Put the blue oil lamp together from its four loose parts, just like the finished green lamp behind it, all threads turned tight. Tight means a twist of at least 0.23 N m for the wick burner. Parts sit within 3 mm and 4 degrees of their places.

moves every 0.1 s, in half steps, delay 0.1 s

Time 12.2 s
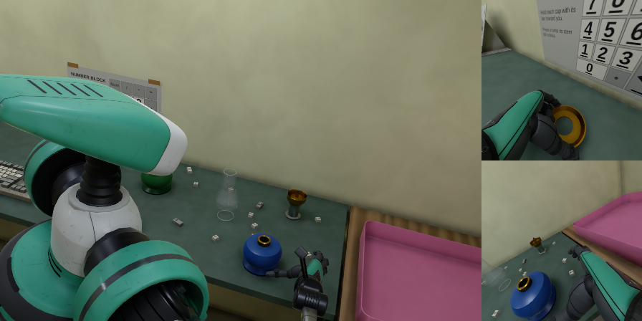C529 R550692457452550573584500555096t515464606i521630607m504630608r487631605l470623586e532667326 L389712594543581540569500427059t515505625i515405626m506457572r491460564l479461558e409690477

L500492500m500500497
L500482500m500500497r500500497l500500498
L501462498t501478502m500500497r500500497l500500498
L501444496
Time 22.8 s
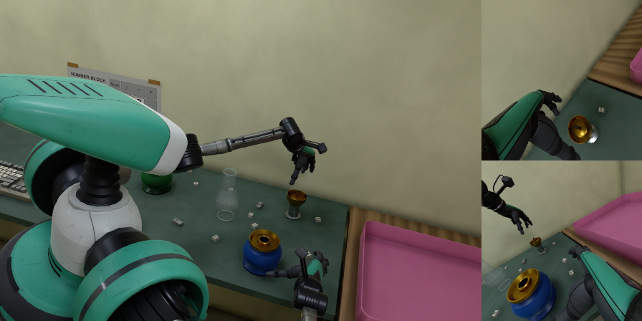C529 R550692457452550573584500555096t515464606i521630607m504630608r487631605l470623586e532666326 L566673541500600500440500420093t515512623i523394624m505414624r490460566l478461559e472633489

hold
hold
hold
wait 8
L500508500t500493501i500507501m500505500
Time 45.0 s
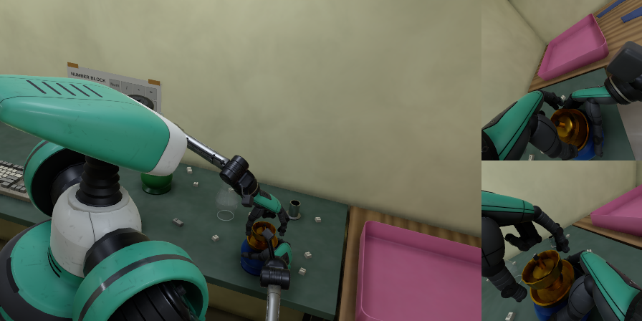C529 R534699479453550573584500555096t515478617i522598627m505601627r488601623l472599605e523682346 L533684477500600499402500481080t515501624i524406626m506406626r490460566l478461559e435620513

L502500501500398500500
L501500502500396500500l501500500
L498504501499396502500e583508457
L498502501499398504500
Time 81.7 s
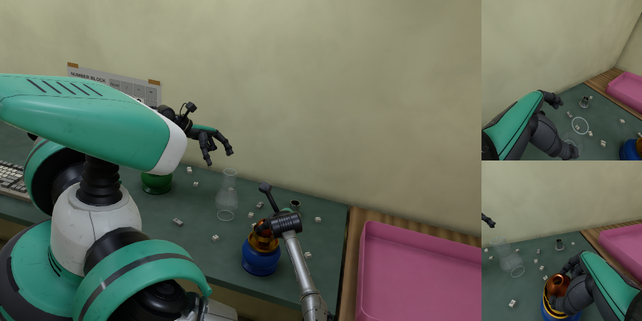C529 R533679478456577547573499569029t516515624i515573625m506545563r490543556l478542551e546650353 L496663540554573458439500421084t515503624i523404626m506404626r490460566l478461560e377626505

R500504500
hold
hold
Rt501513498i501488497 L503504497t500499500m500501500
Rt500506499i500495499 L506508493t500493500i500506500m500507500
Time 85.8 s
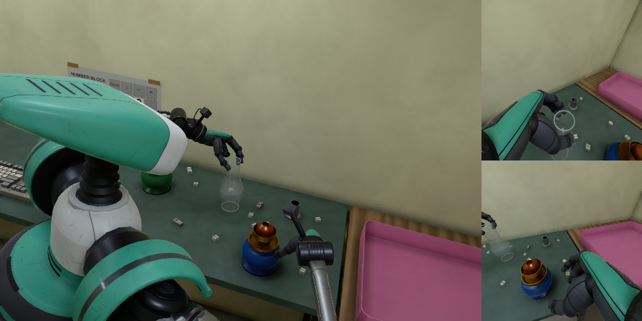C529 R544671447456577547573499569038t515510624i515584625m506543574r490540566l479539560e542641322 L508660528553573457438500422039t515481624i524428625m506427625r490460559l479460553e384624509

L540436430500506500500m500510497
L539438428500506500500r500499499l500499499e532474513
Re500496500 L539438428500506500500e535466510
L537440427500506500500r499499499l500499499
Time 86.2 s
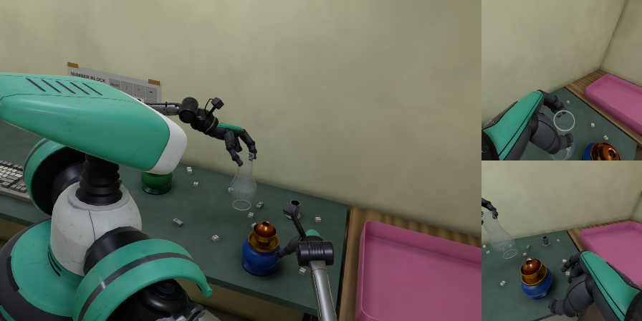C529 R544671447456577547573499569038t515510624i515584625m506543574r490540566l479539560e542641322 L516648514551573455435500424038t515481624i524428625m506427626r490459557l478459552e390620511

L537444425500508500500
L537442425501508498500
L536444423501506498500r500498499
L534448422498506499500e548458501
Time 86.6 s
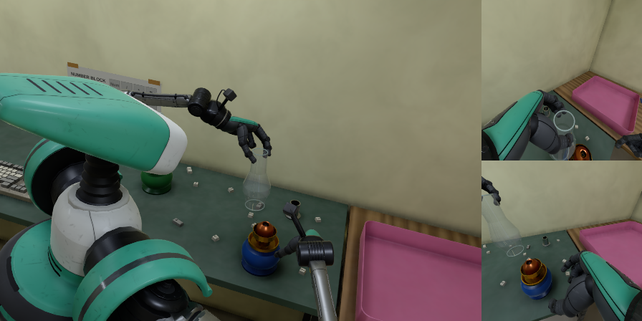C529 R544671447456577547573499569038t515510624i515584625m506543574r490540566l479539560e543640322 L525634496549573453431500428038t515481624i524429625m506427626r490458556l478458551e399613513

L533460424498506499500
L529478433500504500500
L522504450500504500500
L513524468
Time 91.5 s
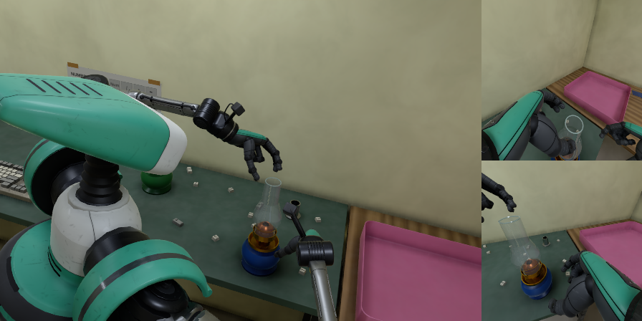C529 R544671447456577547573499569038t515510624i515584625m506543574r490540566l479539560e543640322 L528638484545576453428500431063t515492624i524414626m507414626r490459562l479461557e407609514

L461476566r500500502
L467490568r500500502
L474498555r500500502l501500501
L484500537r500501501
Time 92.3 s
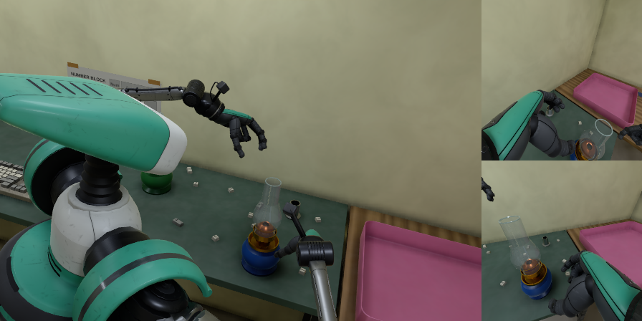C529 R544671447456577547573499569038t515510624i515584625m506543574r490540566l479539560e543640322 L518632502545576453427500431064t515493624i524414626m507413626r490460566l479461559e395614512

L500500500
hold
hold
hold
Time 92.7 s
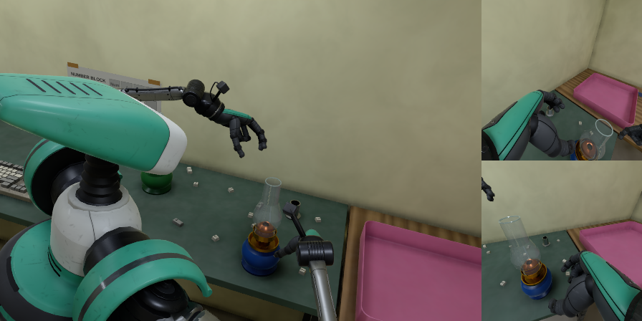C529 R544671447456577547573499569038t515510624i515584625m506543574r490540566l479539560e543640322 L518633502545576453427500431064t515493624i524414626m507413626r490460566l479461559e395614512

hold
hold
hold
hold
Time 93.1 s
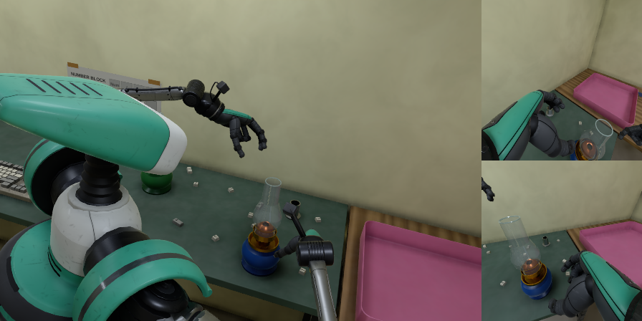C529 R544671447456577547573499569038t515510624i515584625m506543574r490540566l479539560e543640322 L518633502545576453427500431064t515493624i524414626m507413626r490460566l479461559e395614512

done
